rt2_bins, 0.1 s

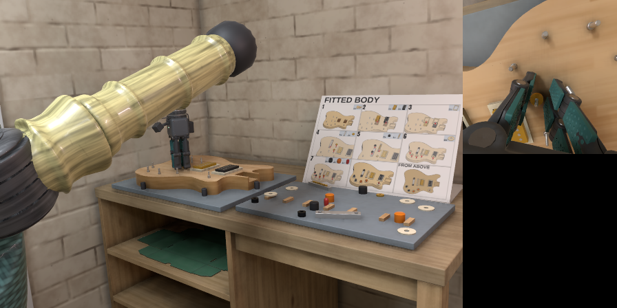R 832 46 963, 0 0 -100, 64 77 -1, 24. Camera -277 -815 1257, 84 51 -20, 50 -86 -6

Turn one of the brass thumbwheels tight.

0 127 126 127 128 129 168 200
